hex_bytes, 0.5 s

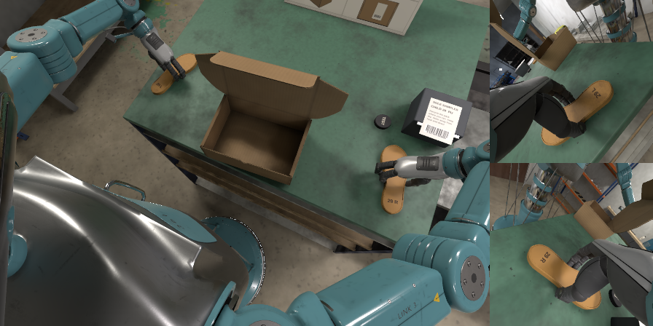R 336 692 184, -1 100 0, -96 -1 29, 51, tips 15 12 125, 21 74 126, 4 82 125. L -303 692 566, 1 100 -1, -78 1 63, 46, tips 15 -17 124, 21 -76 125, 4 -81 125. Base. Camera 707, -8 94 33, 100 8 0

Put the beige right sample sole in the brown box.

8068065C2800800800AF381996F7B27F574E7C07FD78B7E47FD7FF5B4800800800AF580B7A37E180884D7ED7FF8297F9800800800
